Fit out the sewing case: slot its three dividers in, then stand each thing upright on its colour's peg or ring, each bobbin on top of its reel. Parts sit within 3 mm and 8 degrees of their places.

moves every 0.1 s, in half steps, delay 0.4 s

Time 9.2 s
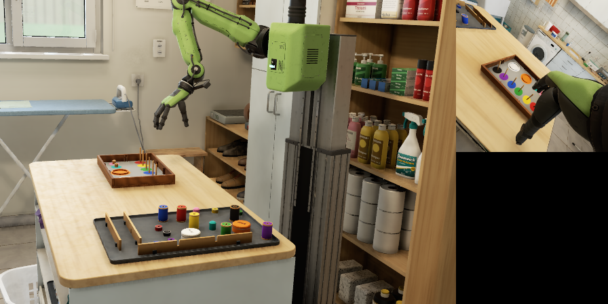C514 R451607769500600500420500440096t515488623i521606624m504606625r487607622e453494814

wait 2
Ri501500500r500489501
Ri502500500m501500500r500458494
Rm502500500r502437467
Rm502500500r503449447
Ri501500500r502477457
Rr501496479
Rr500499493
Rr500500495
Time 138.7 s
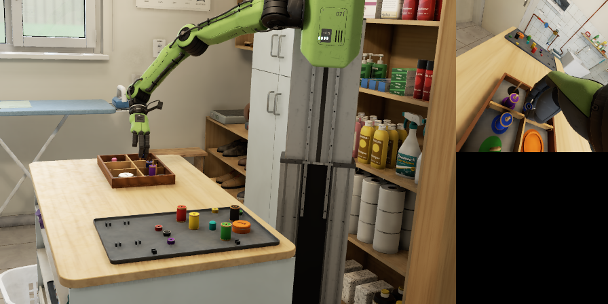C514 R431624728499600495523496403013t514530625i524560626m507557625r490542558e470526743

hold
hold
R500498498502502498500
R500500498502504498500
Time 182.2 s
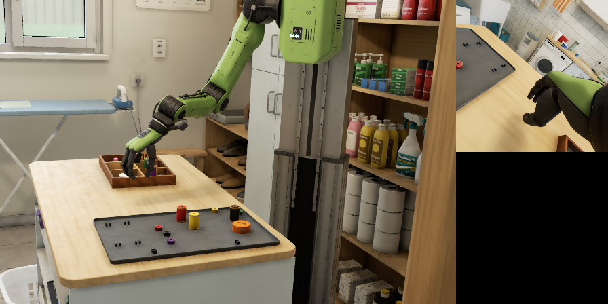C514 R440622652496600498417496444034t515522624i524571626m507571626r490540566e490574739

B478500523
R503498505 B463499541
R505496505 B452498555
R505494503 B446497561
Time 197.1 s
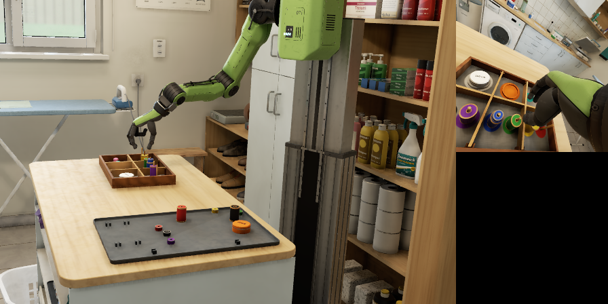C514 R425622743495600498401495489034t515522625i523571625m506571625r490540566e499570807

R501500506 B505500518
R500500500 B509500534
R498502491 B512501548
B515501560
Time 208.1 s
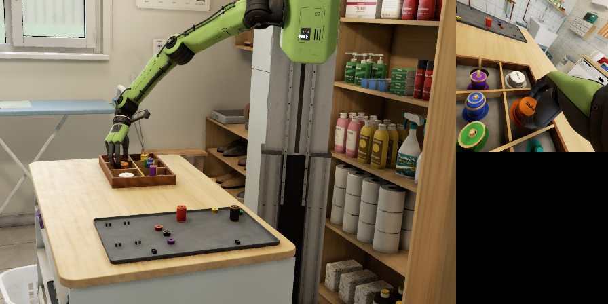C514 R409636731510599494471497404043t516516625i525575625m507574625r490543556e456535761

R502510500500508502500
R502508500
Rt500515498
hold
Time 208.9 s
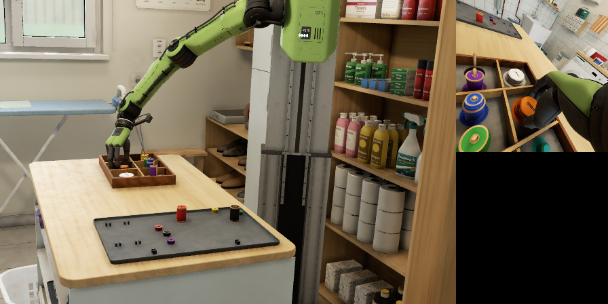C514 R410638731509599492463496407043t515516625i525574625m506574625r490543556e458538761

Rt500504500i500498500m500498500
Rt500499500i500501500m500501500
R500498498500498500500t500498500i500502500m500502500
R502486498500490500500t500497500i500504500m500504500
R500468498500480500500t500496500i500505500m500504500
R500444500500464498500t500496500i500506500m500505500r500498504
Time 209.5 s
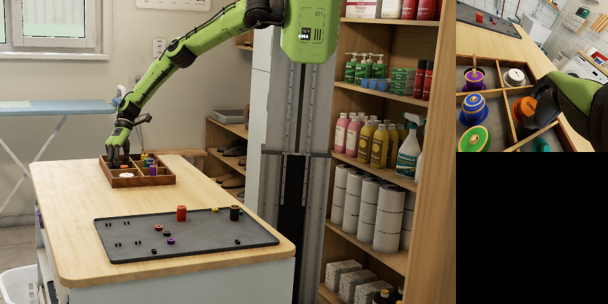C514 R410639731510599492463496407044t515515625i525574625m506574625r490543556e458538761

R500428490500452498500t500499500i499504500m500504500r500499505
R502444447497458503500r500499506
R504472400492472506500r500499506
R510488375490482510500
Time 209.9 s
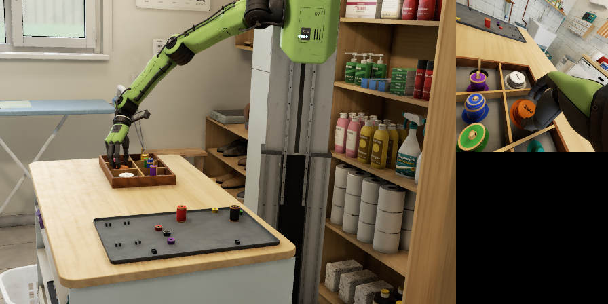C514 R410634731511599493473496404052t515511625i525579625m506579625r490543556e456536761

R516492368490486510500r500499503
R525492370487488511500
R535492375487488511500r500500501
R548494378487492511500
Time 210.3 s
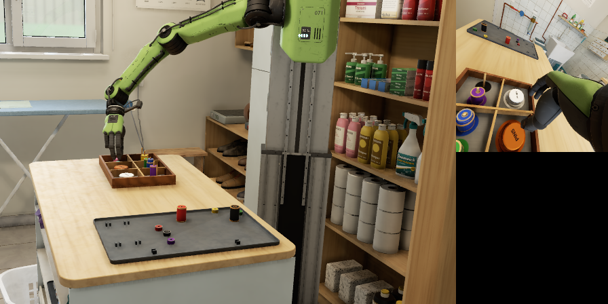C514 R410624717509599493500493400056t515511625i524582625m506582625r490541563e450526756

R561496383487496513500
R572498389485498513500
R583500398485502513500
R593502406485508513500
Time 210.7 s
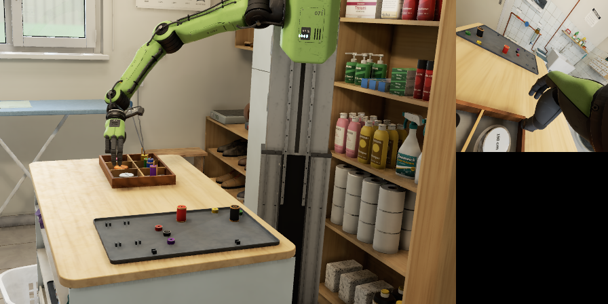C514 R416623689502599485510485402056t515511625i524582625m506582625r490540565e447525750

R600502412485512513500
R605502417489516514500
R610504420491520512500
R613506427496520509500
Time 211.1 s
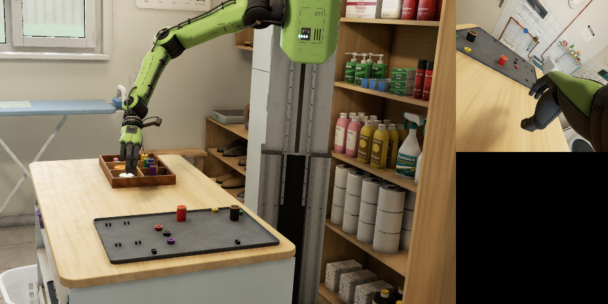C514 R433622665492596475512476404056t515511625i524582625m506582625r490540566e449530748

R616506430503518505500
R619506437509512504500
R622508442514504501500
R624512452519498498500
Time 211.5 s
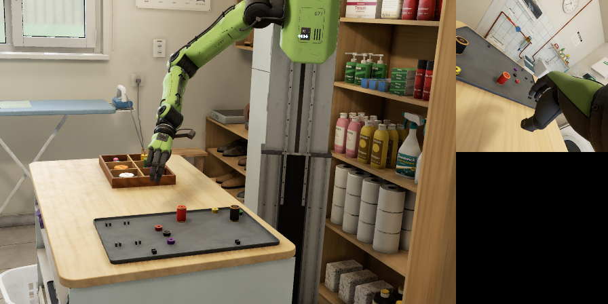C514 R456623647480593469502469405056t515511625i524582625m506582625r490540566e461549751

R626514461522492495500
R626518471522488493500
R617518481522484493500
R591512490518486494500
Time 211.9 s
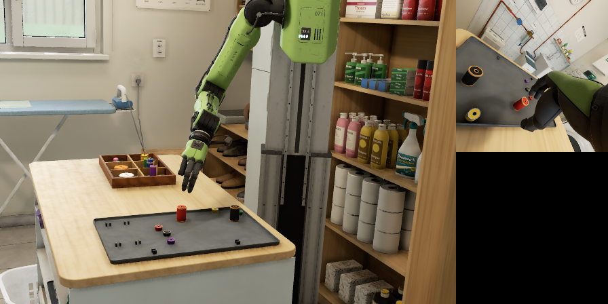C514 R481624634476594478496476403056t515511625i524582625m506582625r490540566e486572743

R561506495512490494500
R531504499
hold
hold
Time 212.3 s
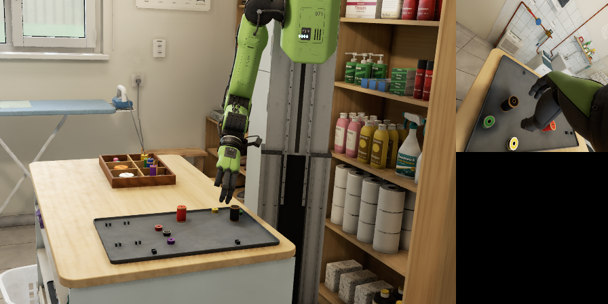C514 R506628629481598492505492400056t515511625i524582625m506582625r490540566e510581731

hold
hold
hold
hold
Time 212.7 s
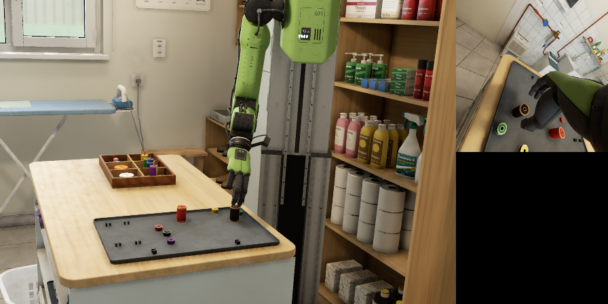C514 R512628629483598495508496400056t515511625i524582625m506582625r490540566e517582729

R498502500
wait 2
R500500500
hold
R500502500t500504500i500496500m500496501
R498516500i500495500
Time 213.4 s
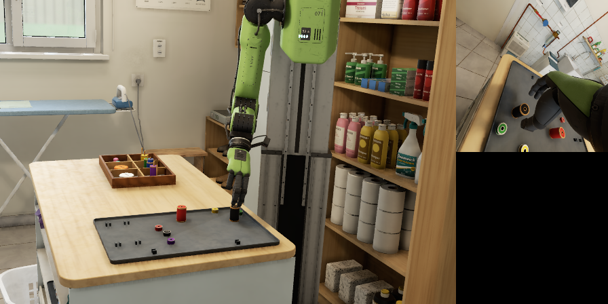C514 R512629629483598494507496400056t515511625i524582625m506582625r490540566e517582729

R498528498502500500500t500504500i500495500m500495500
R499532496t500504500i500496500m500496500
R500528498t500501500i500499500m500499500
R500518500t500507499i500496499m500496499r500500499
Rt500503500i500499500m500499500r500500501
Rt500505499i500497500m500497499r500499500
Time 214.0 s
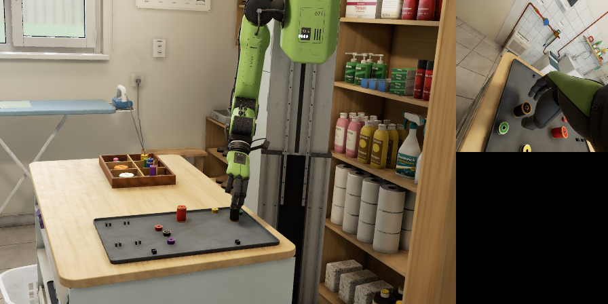C514 R511632629483598495507496400048t515514625i524577625m506578626r490540566e517582728

Rt500499500i500501500m500501500r500500501
Rt500503500i500496500m500496500
Rt500503500i500495500
Rt500504500i500496500m500496500
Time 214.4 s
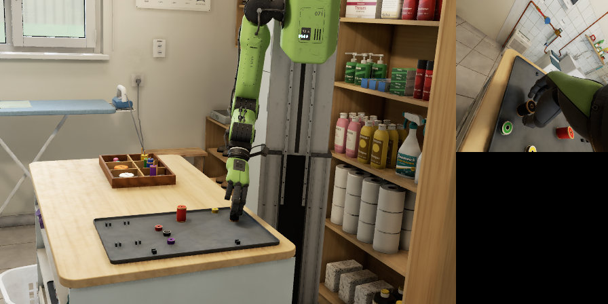C514 R511636628483598495508497400039t515520624i524574625m506574625r490540565e517582727

Rt500504500i500495500m500495500
Rt500504500i500495500
Rt500504500m500496500
Rt500504500i500495500m500495500
Rt500499500i500497500
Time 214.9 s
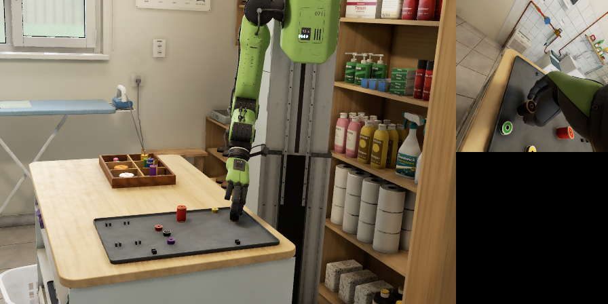C514 R511636628483598495508497400032t515523624i524569625m506571625r490540566e517582727

Ri499500500m500495500
Rt500503500i500498500m500500499
Rt501510498i499496499m500499499r500500498
Rt501512498m500499499r500500497
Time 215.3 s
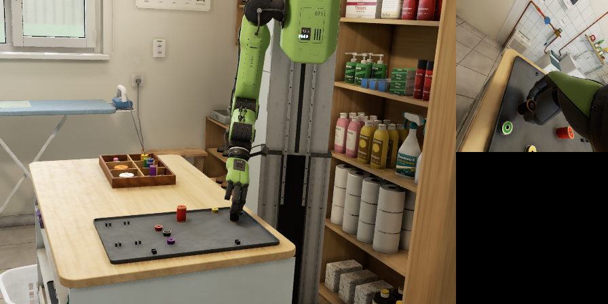C514 R511636628483598495508497400024t515527624i524565626m506565625r490540566e517582727

R500498500t501509498m500497499
R500482502t501509498i499494498m500496499r500500497
R494466509498502500500r500500497
R474458535497512497500
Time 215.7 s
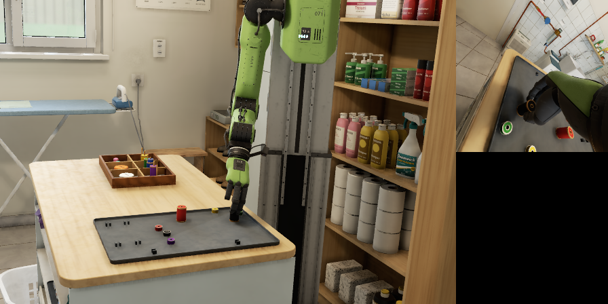C514 R511636628483598495508497400022t515527625i524564626m506564625r490540566e517582727

R449458564495522495500r500500497
R430462584498532491500t501510498
R421468595500538490500t501511497m500495498r500501497
R419476596503542488500t501512497i499493498r500501497
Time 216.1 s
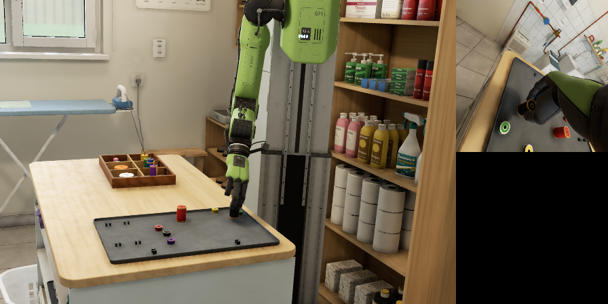C514 R511632629483598495507496400021t515528624i523564625m506564625r490540562e516582729

R421478595503546486500
R422480591505548489500r500501498
R425482588506548491500
R425484586506550493500
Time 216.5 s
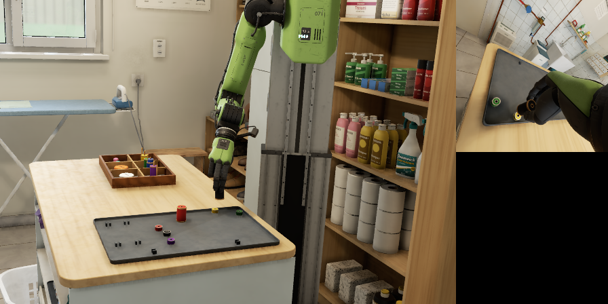C514 R497624646488599496485494401021t515528624i523564625m507564625r490541559e500577745

R427486588507550495500
R426488590508548500500
R426488592507548506500
R423490595508548510500
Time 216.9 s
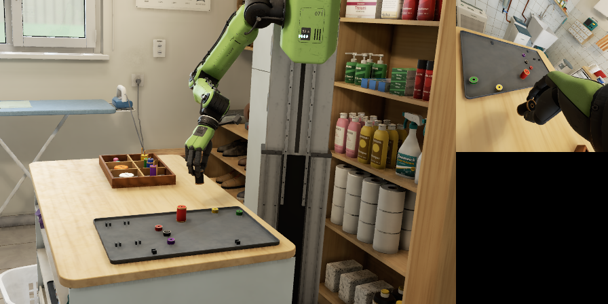C514 R481620666496600502452500412021t515528624i524564625m507564625r490542556e477560758

R425492596509544514500
R428496592509538516500
R433502585509534516500
R450508567503528513500
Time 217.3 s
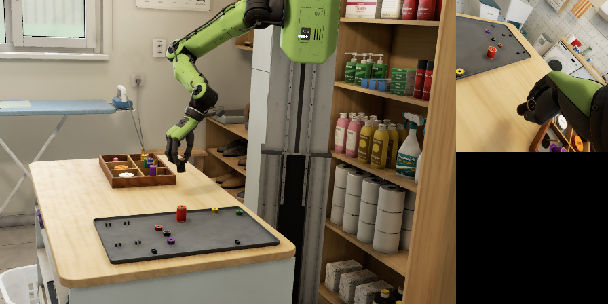C514 R465617686499600508424504435021t515528624i524564625m507564625r490542556e457537760

R469512544501522506500
R487508522
R496504507500504500500
hold
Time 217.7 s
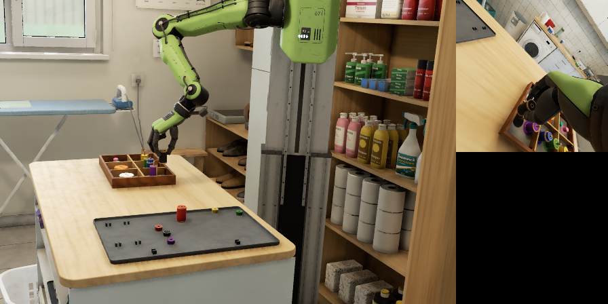C514 R449616705491599515409498459021t515528624i524564625m507564625r490542556e446518754

hold
hold
hold
R502502500
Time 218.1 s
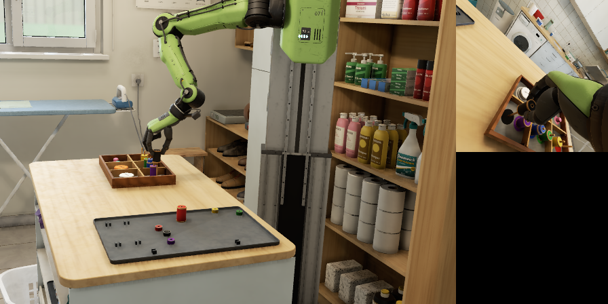C514 R444618711490598515405496469021t515528624i524564625m507564625r490542556e447518755

R504506501499500496500
R504508501
R502510500498502498500
R500512500500504498500
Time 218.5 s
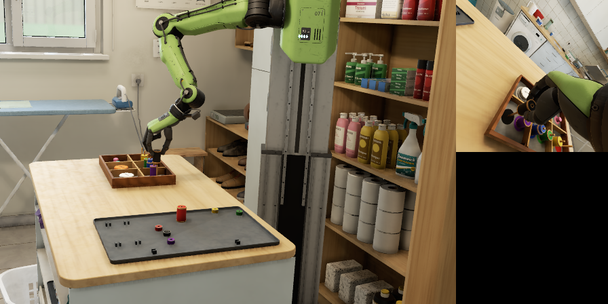C514 R444618711490598516405496469021t515528624i524564625m507564625r490542556e447518755

R500516502500506500500
R500526500500512500500
R500540500500520500500
R500548500500526500500
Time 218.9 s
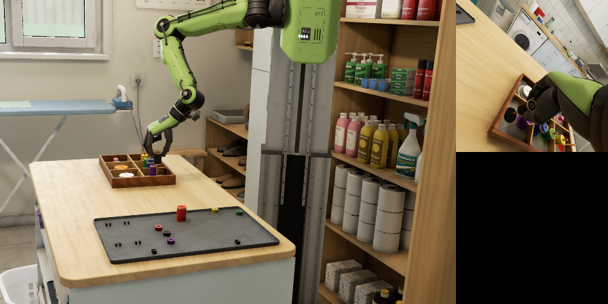C514 R445620711493599515405498470021t515528624i524564625m507564625r490542556e448519757

R500546498500526500500
R500538498500524500500
R500528500500518500500
R502514500
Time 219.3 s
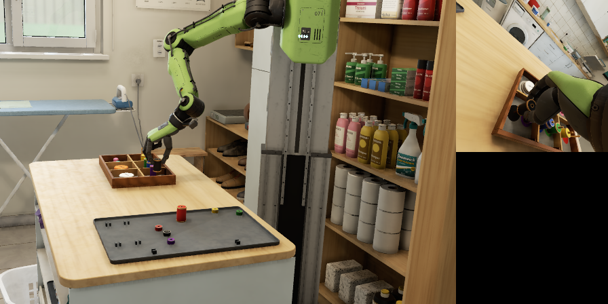C514 R445628712494599516402498481021t515528624i524564625m507564625r490542556e456531764

hold
R500498500498500500500
hold
R500498498500500500500
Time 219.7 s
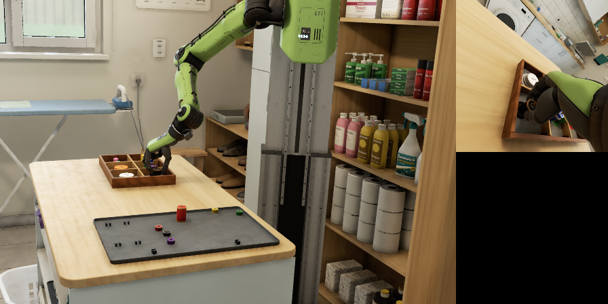C514 R445635711497599517400498496020t515528624i524564625m507564625r490542556e465545766

hold
hold
Rt502508498i499494499m499495499r500501500
R502498500t500503500i500498500m500498500r500501500
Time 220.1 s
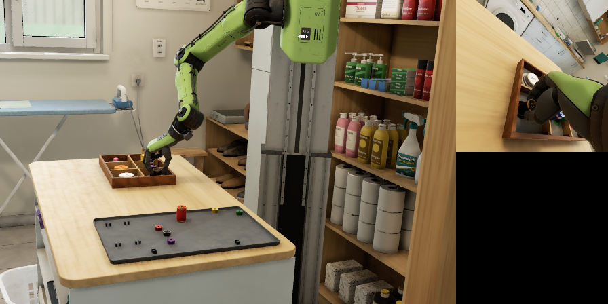C514 R445635711497599516400498496020t515529624i524564625m507564625r490542556e465545766

Rt500499500i500501500m500501500r500499500
R502496500t500498500i500502500m501502500r500499500
R502484500500494500500t500497499i500503499m500503499
R503466497502486502500t500496500i500504500m500504500
R511446488503474503500t500496500i500505500m500505500r500499504
